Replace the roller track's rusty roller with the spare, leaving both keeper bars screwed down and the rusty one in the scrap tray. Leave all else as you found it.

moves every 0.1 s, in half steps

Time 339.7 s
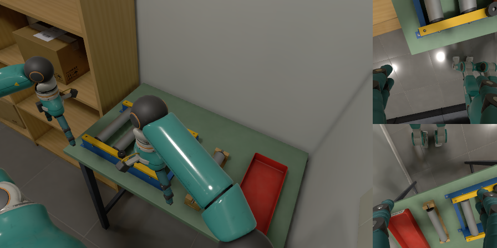C545 R490644339501600500433500574126t500425646i512574647m488574647e532606282 L408664398500600500568500427126t500575645i512426647m488426647e342635380

hold
B502502502
B506506507
B512512514
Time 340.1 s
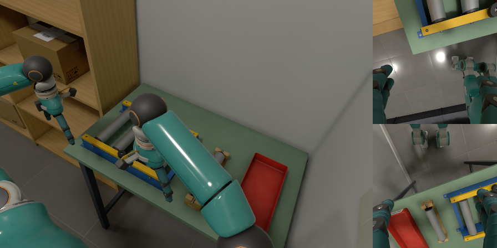C545 R489644342501600500431500573126t500425646i512574647m488574647e532606285 L407664400500600501569501428126t500575645i512426647m488426647e341635380

B518519520
B524525526
B528530531
B531533535
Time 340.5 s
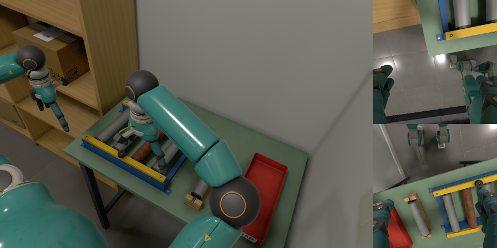C545 R483644363501600500426500567126t500425646i512574647m488574647e531606307 L396664414500600500575500434126t500575645i512426647m488426647e333635388

B532534537
B533535538
B533535537
B531534536
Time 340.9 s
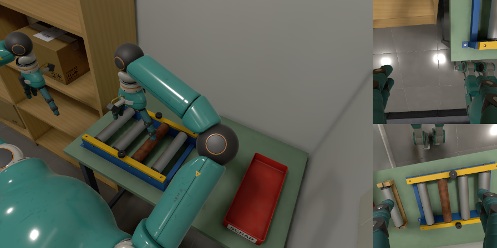C545 R472644390501600500418501558126t500425646i512574647m488574647e526606340 L379664431500600500582500443126t500575645i512426647m488426647e320635398

B529532534
B526528529
B522523524
B517517519
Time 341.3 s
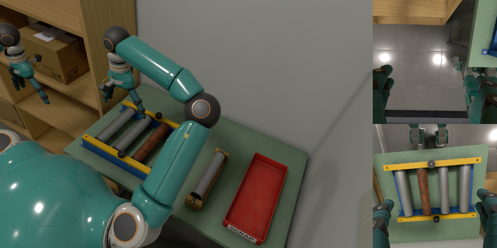C545 R461644410501600500414501551126t500425646i512574647m488574647e519606366 L366664442500600500587500450126t500575645i512426647m488426647e309635404

B511511513
hold
hold
hold
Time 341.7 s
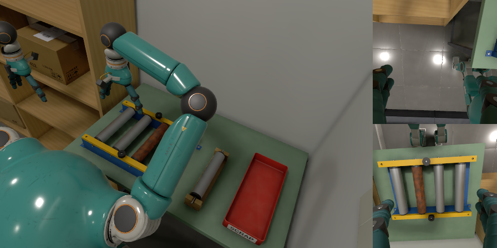C545 R459644412501600500413501549126t500425646i512574647m488574647e517606372 L363664443500600500588500452126t500575645i512426647m488426647e306635406

hold
hold
hold
hold
hold
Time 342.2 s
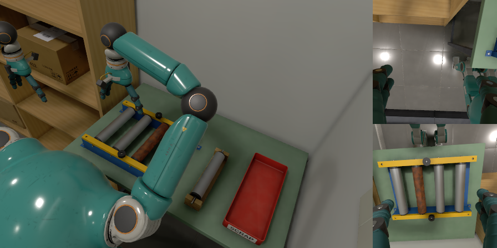C545 R459644413501600500413500549126t500425646i512574647m488574647e517606372 L363664444500600500588500452126t500575645i512426647m488426647e306635406

hold
hold
L502502500
L502504500500502498500
L502504500e499508502
